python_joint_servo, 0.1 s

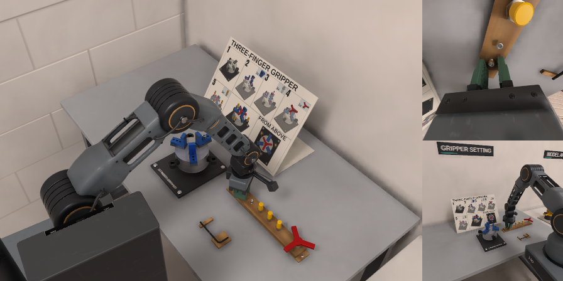R joints 87 53 95 0 31 55, 81 -481 35, 0 -1 -100, -61 79 -1, 22. Torso joints 564. Base. Camera -637 24 1162, 61 -34 -72, -49 -87 -1
arm.servo_j([1.524, 0.920, 1.665, -0.009, 0.547, 0.968])
arm.gripper.move(0.022)
torso.move(0.564)
base.move(0.000, 0.000, 0.000)

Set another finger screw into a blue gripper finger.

arm.gripper.move(0.000)
